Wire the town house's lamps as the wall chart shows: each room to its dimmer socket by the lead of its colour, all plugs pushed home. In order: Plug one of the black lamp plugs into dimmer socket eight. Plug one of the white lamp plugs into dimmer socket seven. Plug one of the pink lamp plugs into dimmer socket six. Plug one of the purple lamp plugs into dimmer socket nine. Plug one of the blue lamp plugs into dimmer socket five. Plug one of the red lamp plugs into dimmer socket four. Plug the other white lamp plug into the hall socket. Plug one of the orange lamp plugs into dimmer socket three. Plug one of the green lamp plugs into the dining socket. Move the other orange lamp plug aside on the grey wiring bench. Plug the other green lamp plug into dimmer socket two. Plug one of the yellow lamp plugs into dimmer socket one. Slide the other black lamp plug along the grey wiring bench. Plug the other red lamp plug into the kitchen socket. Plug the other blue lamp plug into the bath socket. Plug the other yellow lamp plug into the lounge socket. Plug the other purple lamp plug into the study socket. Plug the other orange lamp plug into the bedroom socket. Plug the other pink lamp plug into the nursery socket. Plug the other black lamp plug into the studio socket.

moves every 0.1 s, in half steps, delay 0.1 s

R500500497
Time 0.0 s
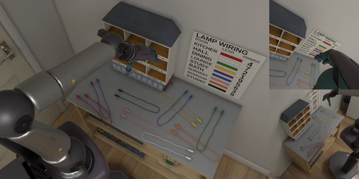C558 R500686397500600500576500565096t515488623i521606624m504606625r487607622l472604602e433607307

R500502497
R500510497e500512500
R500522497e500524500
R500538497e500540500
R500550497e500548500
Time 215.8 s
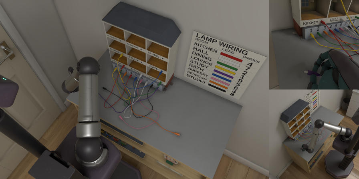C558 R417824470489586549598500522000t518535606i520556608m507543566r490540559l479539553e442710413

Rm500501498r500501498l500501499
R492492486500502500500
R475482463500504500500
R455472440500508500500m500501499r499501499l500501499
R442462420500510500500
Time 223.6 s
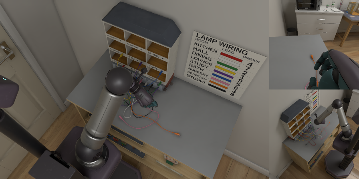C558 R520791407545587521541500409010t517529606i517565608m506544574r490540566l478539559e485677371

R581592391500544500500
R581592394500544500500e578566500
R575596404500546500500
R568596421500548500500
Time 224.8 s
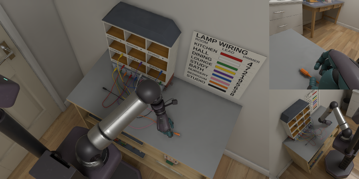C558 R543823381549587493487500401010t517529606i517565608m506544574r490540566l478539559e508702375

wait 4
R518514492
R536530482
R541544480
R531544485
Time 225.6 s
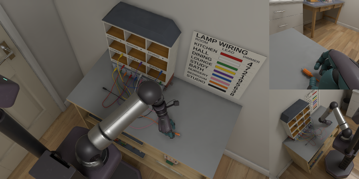C558 R548827379549587493487500401010t517529606i517565608m506544574r490540566l478539559e510706375

R514532492
hold
hold
hold
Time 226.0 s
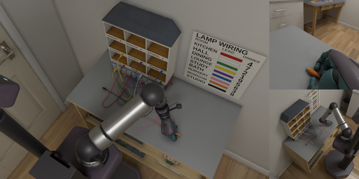C558 R549831379549587493487500401010t517529606i518565608m506544574r490540566l478539559e512709375

R499500498t500505500i500495500
hold
R499498498i501495500
Ri501495500
Rt500501500i501495500
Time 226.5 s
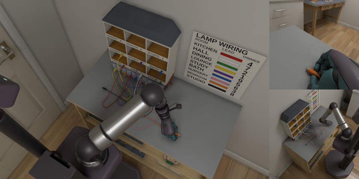C558 R549831378549587493487500401003t518534606i518560608m506544574r490540566l478539559e512709375

R500496500t500498500i500499499
R500484500t501505497i501494496m500500499r500500499l501500499
R500470500t502513493i502488492m500500497r500500497l501500497
R499458498t502518489i503484489
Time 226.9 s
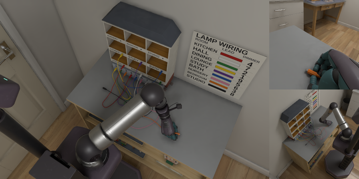C558 R550831379549587493487500401002t518533606i519557607m506544574r490540566l479539559e512709375

R499458498t502512493i503488493m500500497r500500497l501500497
R499470498t501509496i502490496m500500497r500500497l501500498
Rt501507498i501492497m500500497l500500498
R499494498t501507497m500500497r500500497l500500498
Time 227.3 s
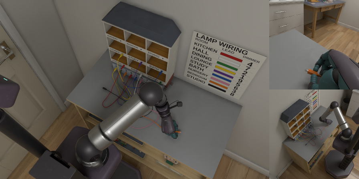C558 R550824379549587493487500401000t518536605i519557607m506544570r490540562l479539556e510703373

Ri502492495m500500497l500500498
Rm500500497r500501497l500501498
hold
Rm500500497r500501498l500501498
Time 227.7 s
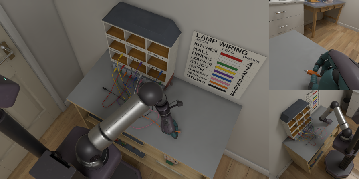C558 R550824378549587493487500401000t518535606i520556608m506544566r490540558l479540553e510703373

hold
hold
R483474511500494500500m500501499r500501499l500501499
R468448525500486500500
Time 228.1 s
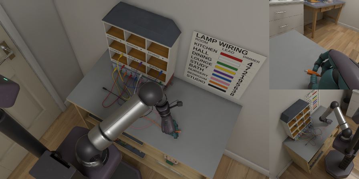C558 R550824378549587493487500401000t518535606i520556608m506544563r490541557l478541551e510703373

R449418540500476500500
R438404550500470500500r499502499
R430394559500466500500
R421390569500464500500t502508496i501491495
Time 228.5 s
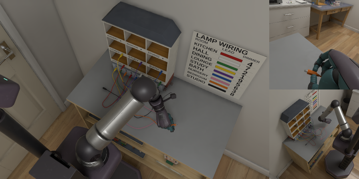C558 R542811386550587500500500400000t518535606i520556608m506545563r490543556l478542551e503693372

R418388575500462500500t502510495i501489494
R415388577500460500500t502512494i502488492
R414388580500460500500t502514492i502486490
R414388580500460500500t502516491i503485489
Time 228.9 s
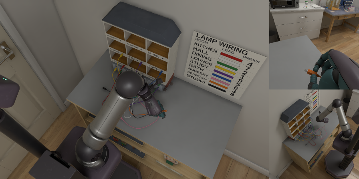C558 R526790401548587513526500403000t518535606i519556608m506545563r490543555l478542551e487676368

R416390583500460500500t503518489i504483488
R417394589500460500500
R420404599500460500500t503519489i504481487
R424416611500460500500
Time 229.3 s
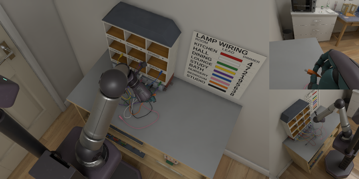C558 R514774414544587522545500410000t518536605i519556608m506545563r490543555l478542551e477670365

R427428620500460500500
R431434627502458499500t503518490i504483489
R431440632502458499500t503519489i504483488
R436442632502458499500i504482487
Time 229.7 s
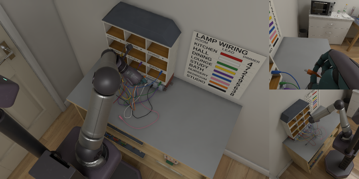C558 R500761438537587533567500425000t518536606i518556608m506545563r490543555l478542551e471668368

R450452628502460499500
R471464621500462500500
R498482604502466499500
R516496583502472499500
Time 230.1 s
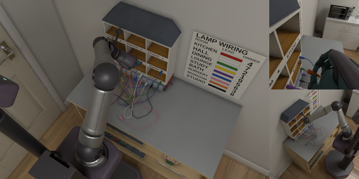C558 R493754457530587539580500440000t518536606i519556608m506545563r490543555l478542551e471671373

R520502548
R514502522
Rt503517490i504483488
Rt502513493i503487491m500500499
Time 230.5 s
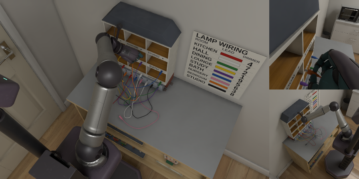C558 R495755466526587542585500448000t518536606i519556608m506545563r490543555l478542551e472674378

Rt501509496i502491494
hold
hold
Rm500500501
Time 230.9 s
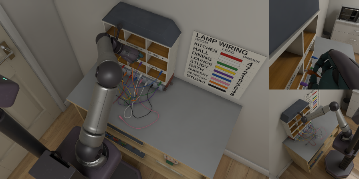C558 R495755466526586543585500448000t518535606i519556608m506545562r490543555l478542551e472674378

R502498495
hold
hold
hold
R507500505500498500500
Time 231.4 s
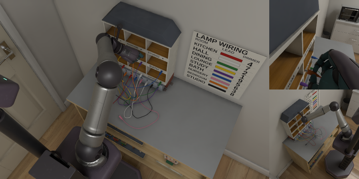C558 R496755465526586543585500448000t518535606i519556608m506545563r490543555l478542551e473674377

R514502513500496500500
R516502516
R513502516
R509500511
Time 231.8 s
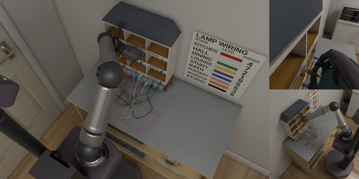C558 R497755468526587543586500449000t518535606i519556608m506545563r490543555l478542551e473675378

R507500508
R506498503
hold
R502498499
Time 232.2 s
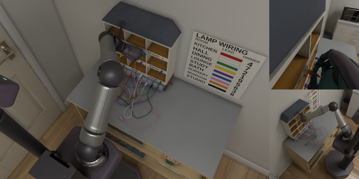C558 R498755469526587543586500449000t517535606i519556608m506545563r490543555l478542551e474676380

hold
hold
R502494499t502512494i502488492
R501490502t503514493i503486491
R502490504t503516491i503484489
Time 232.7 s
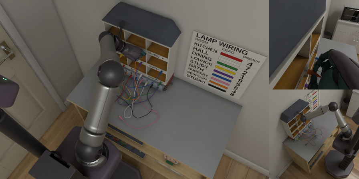C558 R499755470526587543586500449000t517536606i520556608m506545563r490543555l478542551e474677380

R504492507t503517490i503482487
R508494510t504519488i505481486
R509494511
R509494513
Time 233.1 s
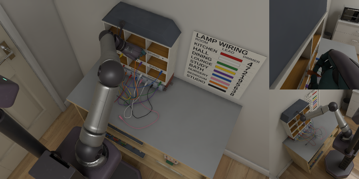C558 R499754470526587543586500449000t517536606i518556608m506545563r490543555l478542551e474677380

R509496513
hold
hold
hold
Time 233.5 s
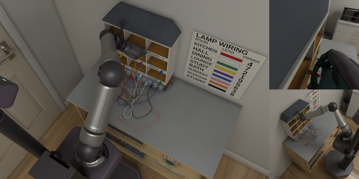C558 R500754471526587543586499449000t517536606i518556608m506545563r490543555l478542551e474678381

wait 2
R504496503t503515492i503485490
R502496499t501505498i501494497
R501496497t500499500i500501500
R500492496t500497500i499503500
R494478485t500495500i499505500
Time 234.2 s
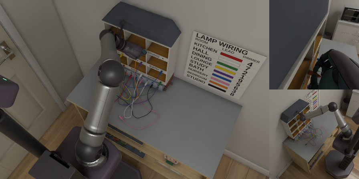C558 R500754472526586543586500449001t516535606i518557609m506545563r490543555l478542551e474677381

R486460471t501492502i499508499m500499505r500498504l500498504
R471446447501498502500t501496500i499506499m500499506l500499503
R462450427500494500500t501499500i500503500m500500506r500498507l501498505
R453488403500478500500m500500506r500500504l501499503e480442406
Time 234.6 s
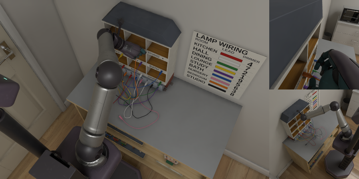C558 R497748467525586544586500450011t517528607i517565608m506544568r490541559l478540554e473674377

R453532386500462500500t500501500i500499500m500500505r500500502e474440391
R452572376498446501500r500500502l500500502
R454592372498438501500m500500502
R455604374498434501500r500500502
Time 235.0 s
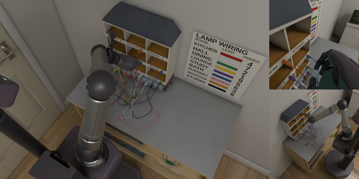C558 R489753449516586548595500470010t517529606i517565608m506544573r490541563l478539557e468664360

R459608376498434501500r500500502l501500502
R465606391498436501500
R471602406496440502500
R477602421496440502500e567518502
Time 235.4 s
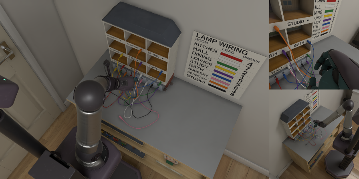C558 R482771430497586551600499507010t517529607i517565608m506544574r490541566l479539559e461659347

R480602431496440502500e629542506
R481600437499440503500e678570500
R482604439502438504500e702602489
R481610437504434503500e705630474
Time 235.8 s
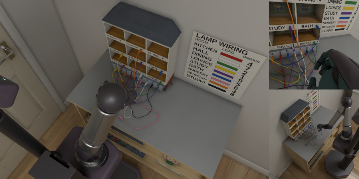C558 R478788418480588544592500540010t517529607i517565608m506544574r490541566l479539559e478664347

R480612438504438503500e687646463
R479610441503444501500e656650455
R483602448502454499500e620640457
R484596454502462499500e591626461
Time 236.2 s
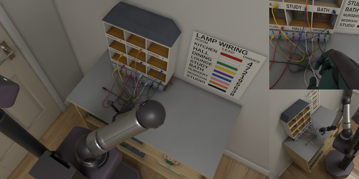C558 R474807408465587536573501569010t517529607i517565608m506544574r490541566l479539559e509686343

R487586459502468499500e567608468
R488576466502474499500
R491552475500482500500
hold
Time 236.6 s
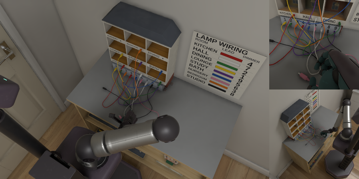C558 R472822401459586529558500581010t517529607i517565608m506544574r490541566l479539559e524709336

R499508494
hold
hold
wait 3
R496498502
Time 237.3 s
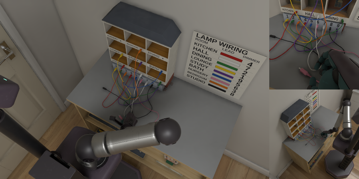C558 R472823400459587528557500582010t517529607i517565608m506544574r490541566l479539559e524709336

hold
hold
hold
hold
R490508510500492500500t500499500i500501500
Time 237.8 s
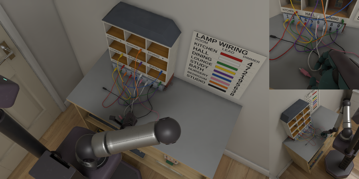C558 R472823401459587528557500582010t517529607i517565608m506544574r490541566l479539559e524709336

R482516521502484499500
R474526531502478499500
R474532531500476500500
R480534522500482500500
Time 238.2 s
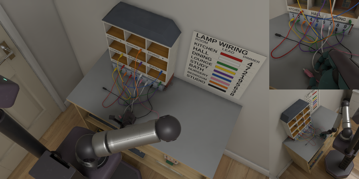C558 R468827405456587524548500588011t517529606i518566608m506544574r490541566l479539559e525713342

R488534511
R495524503
R497512499
hold
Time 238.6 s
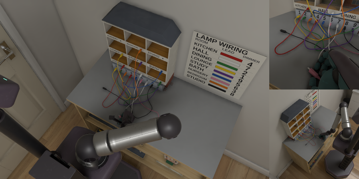C558 R467831407455586522544500590011t517529606i518566608m506544574r490541566l479539559e526718344

Ri500499500
Rr500499501
hold
R499500498t500505500i500495500
hold
R499498498i501495500
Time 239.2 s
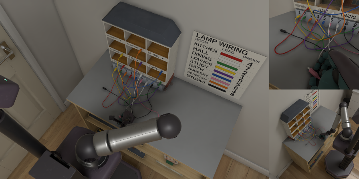C558 R467831407455587522544500590008t518531606i518563608m506544574r490540567l479539559e526718345

Ri501495500
Rt500501500i501495500
R499498498t500498500
R499490498t501506497i501492496m500500499r500501498l500500499
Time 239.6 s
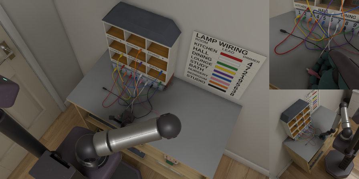C558 R467831406455587522544500590003t517533607i519558609m506544574r490540567l479539559e526718344

R499476498t502515492i503486491m500500497r500500497l500500497
R499464498t503520488i504482487r500500497
R499458498i504483488m500500497r500500497l501501497
R497464499t503519489i504482488m500500497r500500497
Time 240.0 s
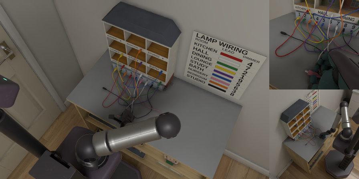C558 R467827406455587522544500590000t517535606i519556608m506544571r490540563l479539557e525714344

Rt502515492i503485491m500500497r500500497l501501498
Rt501510494i502489493m500500497r500500497l500500498
R499496498t501508495i502491494m500500497l500500498
Rm500500497r500501497l500500498
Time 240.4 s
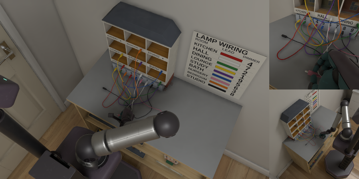C558 R467824406455587522544500590000t517535606i519556608m506544567r490540560l479540554e524709343

Rm500500497l500501498
hold
R498496501500502500500m500501498r500501498l500501499
R503474514500510500500
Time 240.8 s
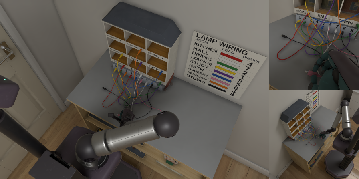C558 R467824406455586522545500590000t517535606i520556608m506544564r490541557l478541552e524709343

R508448530500520500500
R507420546500532500500t502510495i501490494r500502499
R502404558500542500500
R495390569500552500500i501489493
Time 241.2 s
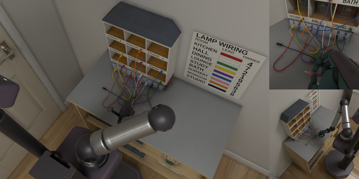C558 R468815412458586527555500583001t517535606i520556608m506545563r490542556l478542551e519701346

R487384576499558498500t502513494i501488492e359364567
R479382578501562497500t502515492i501486490
R473386575501562497500t503517490i502484488
R470388574502562499500t503519489i502482487e318396518
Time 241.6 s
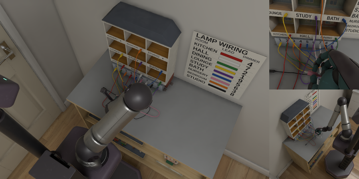C558 R467796425470587539579500561001t517535606i520556608m506545563r490543556l478542551e498679356

R471390575501560502500t503519488e341420501
R471392580501560502500e373446497
R474396590501564502500e416476514
R478402597501566502500e454502541
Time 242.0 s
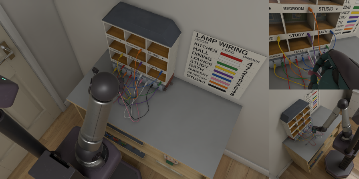C558 R463778439486586548595499530000t517535606i519556608m506545563r490543556l478542551e471664358

R483412605499568503500
R488420610499570503500
R489424613498570501500
R495432615498568501500
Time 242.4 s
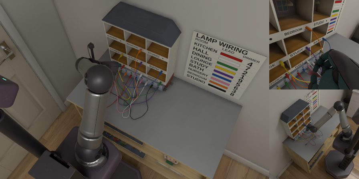C558 R461763458504586551600500491000t517535606i519556608m506545563r490543556l478542551e466666368

R506444613500564500500
R520462606500556500500
R529484589500544500500
R531496568502530499500
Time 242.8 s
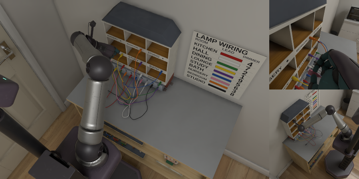C558 R463754478522587544589500454000t517535606i519556608m506545563r490543556l478542551e462681391

R523502538
hold
Rt503516491i503485490m500500499l500500499
Rt502511494i502489493r499501499l500501499
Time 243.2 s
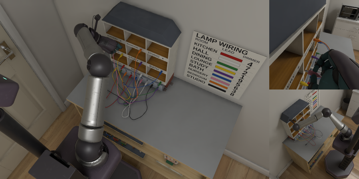C558 R466755483526587543586500448000t517535606i519556608m506545563r490543556l478542551e461685396

Rt502508496i501492495
hold
hold
hold
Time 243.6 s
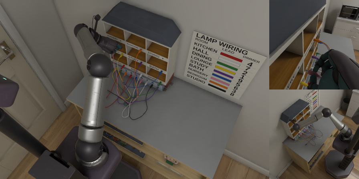C558 R466755483526586543586500448000t518535606i519556608m506545562r490544555l478543550e461685396

R503496496r500499501l500499500
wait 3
R507502505500498500500
R514504513500496500500
R519506517
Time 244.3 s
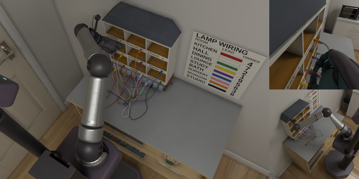C558 R467755483526586543586500449000t518535606i519556608m506545562r490543556l477542550e461685396

R516504516
R511502512
R508498510
hold
